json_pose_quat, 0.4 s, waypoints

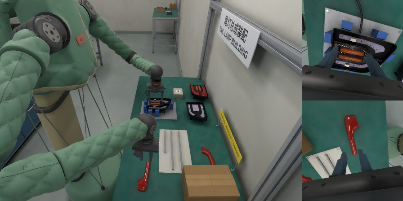R 492 -407 917, 0 0 -100, -100 8 0, 30. L 524 98 892, 0 0 -100, 100 1 0, 74. Base. Camera 537 -925 1616, -3 81 -58, 100 4 0
{"right": {"position": [0.492, -0.407, 0.917], "rotation": [0.001, 0.678, -0.735, 0.002], "gripper": 0.030}, "left": {"position": [0.524, 0.098, 0.892], "rotation": [0.000, 0.704, 0.710, 0.000], "gripper": 0.074}, "base": [0.000, 0.000, 0.000]}

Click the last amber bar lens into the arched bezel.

{"left": {"position": [0.525, 0.097, 0.892], "gripper": 0.005}}
